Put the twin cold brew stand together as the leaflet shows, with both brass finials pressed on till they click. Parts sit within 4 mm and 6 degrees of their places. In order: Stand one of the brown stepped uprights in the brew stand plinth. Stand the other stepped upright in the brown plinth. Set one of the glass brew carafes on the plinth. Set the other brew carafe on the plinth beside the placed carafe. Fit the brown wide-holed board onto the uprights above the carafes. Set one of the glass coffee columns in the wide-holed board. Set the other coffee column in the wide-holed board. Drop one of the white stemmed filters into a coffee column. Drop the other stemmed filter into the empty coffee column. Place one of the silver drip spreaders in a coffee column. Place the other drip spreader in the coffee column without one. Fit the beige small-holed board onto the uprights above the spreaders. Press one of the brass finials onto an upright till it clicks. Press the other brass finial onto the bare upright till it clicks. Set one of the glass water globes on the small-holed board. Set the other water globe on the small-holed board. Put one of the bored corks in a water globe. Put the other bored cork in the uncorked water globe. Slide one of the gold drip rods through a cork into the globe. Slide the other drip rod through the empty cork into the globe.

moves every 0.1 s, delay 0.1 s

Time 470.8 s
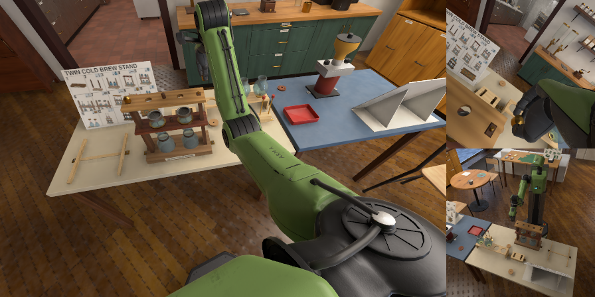C552 R480580393500600500470500595014t515532624i524560625m506561625r490543556e510584324 E475552

R491518492t501512496i498494498m500494497
R497514498
R499507499
hold
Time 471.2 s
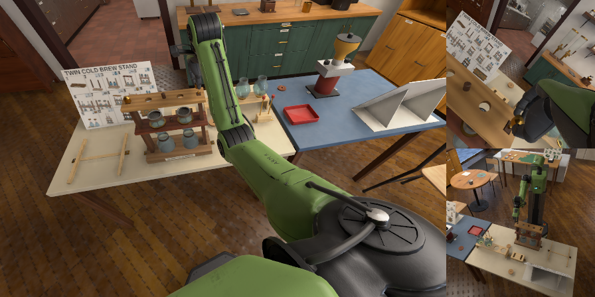C552 R477586390500600500466500594014t515531624i524560625m506561625r490543556e509588321 E475552

hold
hold
R500503500501500501500
R500507499502501501500
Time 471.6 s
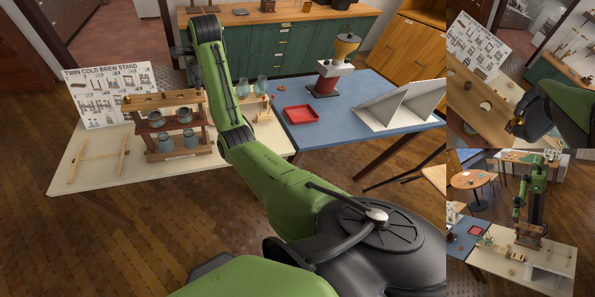C552 R476586390500600501466499594014t515531624i524560625m506561625r490543556e509589321 E475552

R500509498
R500508499
R500508500500500500500
R500507500
